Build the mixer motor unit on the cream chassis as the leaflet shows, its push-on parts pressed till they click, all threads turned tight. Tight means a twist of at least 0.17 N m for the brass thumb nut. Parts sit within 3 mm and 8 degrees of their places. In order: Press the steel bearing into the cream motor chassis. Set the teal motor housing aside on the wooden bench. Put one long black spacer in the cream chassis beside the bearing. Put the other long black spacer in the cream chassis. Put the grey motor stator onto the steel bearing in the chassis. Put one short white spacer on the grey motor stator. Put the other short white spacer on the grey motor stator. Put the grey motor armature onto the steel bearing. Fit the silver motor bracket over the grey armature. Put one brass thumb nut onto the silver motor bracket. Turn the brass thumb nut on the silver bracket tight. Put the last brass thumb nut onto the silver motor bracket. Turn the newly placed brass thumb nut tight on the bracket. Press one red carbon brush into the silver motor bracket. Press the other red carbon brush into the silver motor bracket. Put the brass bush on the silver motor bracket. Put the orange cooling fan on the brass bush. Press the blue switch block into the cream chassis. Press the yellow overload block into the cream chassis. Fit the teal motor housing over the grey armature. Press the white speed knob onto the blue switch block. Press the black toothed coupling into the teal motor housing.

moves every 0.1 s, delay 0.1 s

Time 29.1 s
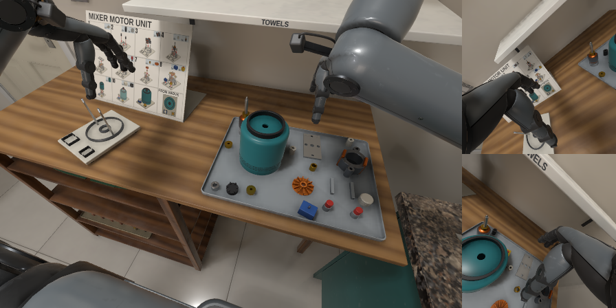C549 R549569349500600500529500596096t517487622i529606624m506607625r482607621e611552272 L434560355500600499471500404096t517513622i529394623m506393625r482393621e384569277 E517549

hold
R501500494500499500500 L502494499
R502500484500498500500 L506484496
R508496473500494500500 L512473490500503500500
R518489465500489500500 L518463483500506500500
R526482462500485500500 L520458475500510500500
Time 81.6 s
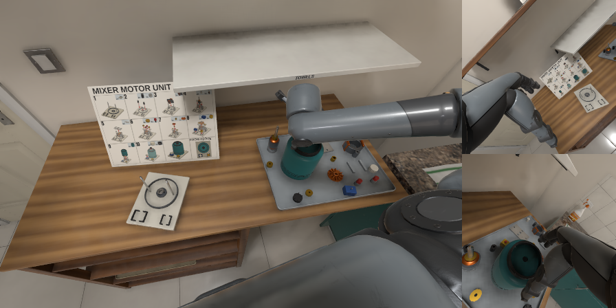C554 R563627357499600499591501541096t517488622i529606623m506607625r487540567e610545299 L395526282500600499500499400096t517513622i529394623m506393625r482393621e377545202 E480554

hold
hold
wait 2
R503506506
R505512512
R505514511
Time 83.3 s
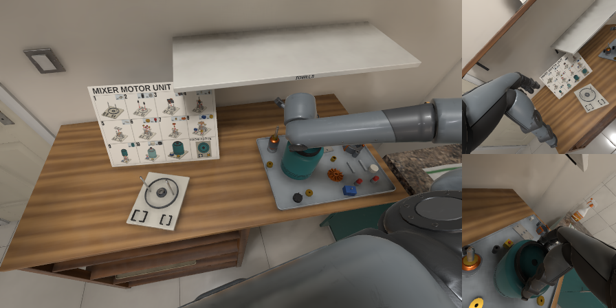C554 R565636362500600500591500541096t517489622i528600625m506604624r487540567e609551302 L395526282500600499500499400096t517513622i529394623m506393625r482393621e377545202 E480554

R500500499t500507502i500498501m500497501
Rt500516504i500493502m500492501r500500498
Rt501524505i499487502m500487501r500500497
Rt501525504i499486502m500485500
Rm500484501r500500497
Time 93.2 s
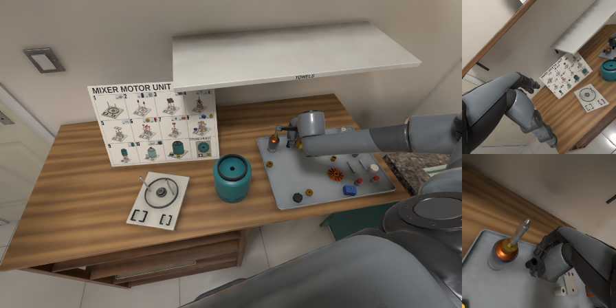C554 R560661386499600499519501598022t517527624i525566625m506566625r487541567e606560304 L395526282500600499500499400096t517513622i529394623m506393625r482393621e377545202 E480554

R500512500
R500507499
hold
hold
R500500500t500504500i500498500m500497500
Rt500506500i500495500m500495500
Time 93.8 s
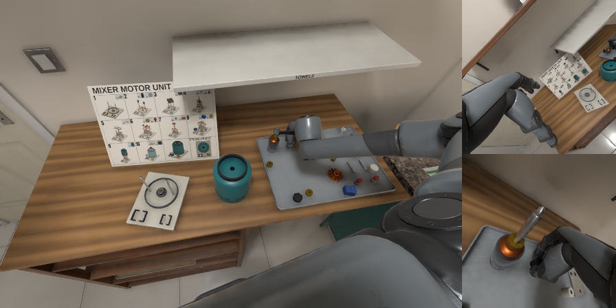C554 R560665386499600500519501598022t517527624i525566625m506566625r487541567e604565306 L395526282500600500500500400096t517513622i529394623m506393625r482393621e377545202 E480554

Rt500506500m500495500
Rt500506500i500495500m500495500
Rt500505500i500495500m500495500
Rt500501500i500499500m500499500
Rt501509497i500497499m500496498r500500499
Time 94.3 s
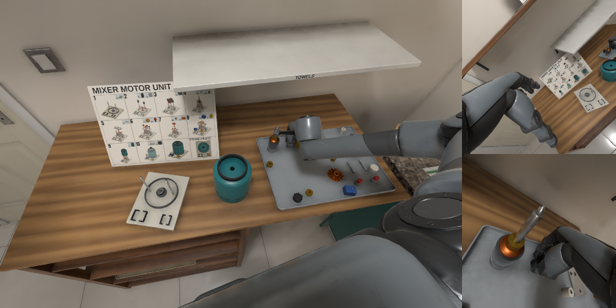C554 R560665386499600500519501598011t517533624i525561625m506560625r487541567e604565305 L395526282500600500500500400096t517513622i529394623m506393625r482393621e377545202 E480554

Rt502517494i500494497m500493496r500500497
Rt502522491i499490496m500490495
Rt502520492r500500497
Ri499489496m500489495r500500497
Rr500500497
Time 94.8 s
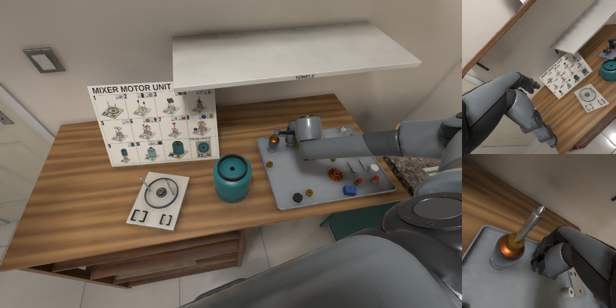C554 R560665386499600500519501598008t517536623i525561624m506560625r487541564e604565305 L395526282500600499500499400096t517513622i529394623m506393625r482393621e377545202 E480554

Rr500500497
R500498500
R501489499500499500500r500501497
R501478497
R501464492500499500500
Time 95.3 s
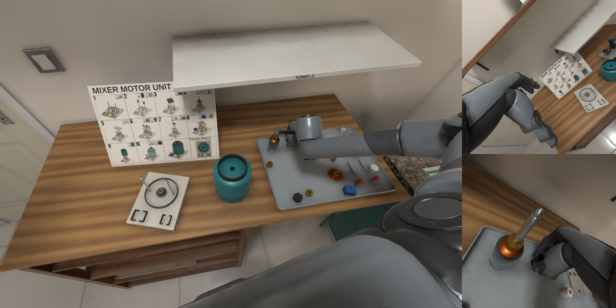C554 R560663386499600500518501598008t517536623i525560624m506560625r487541560e605563305 L395526282500600499500499400096t517513622i529394623m506393625r482393621e377545202 E480554

R499454487500498500500t501519493r500501498
R494449483501495500500
R487450480500493500500
R478456477500490500500
R468465474500486500500
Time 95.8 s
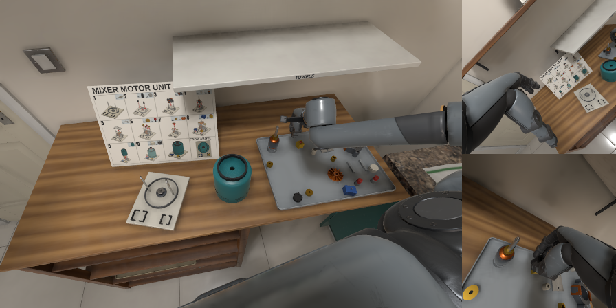C554 R558640379499600501512499599008t517536623i525560624m506560625r486542557e611547298 L395526282500600499500499400096t517513622i529394623m506393625r482393621e377545202 E480554

R460475473500483500500
R454484472500481500500e499493501
R452490473500481500500
R450491475500481500500
R449492477500481500500
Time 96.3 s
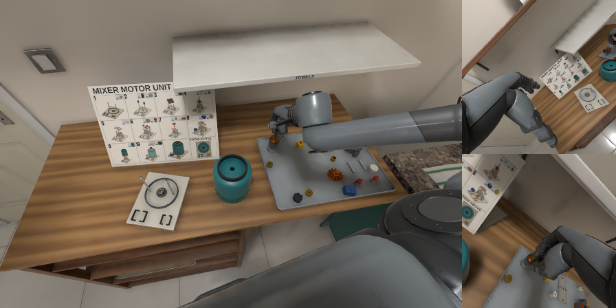C554 R536627365499600502481498598008t517536623i525560624m506560625r486542557e612541296 L395526282500600500500500400096t517513622i529394623m506393625r482393621e377545202 E480554

R448491479500481501500
R448491481500481501500
R447490483500480500500e482511523
R446490485500480500500
R446490487500481501500
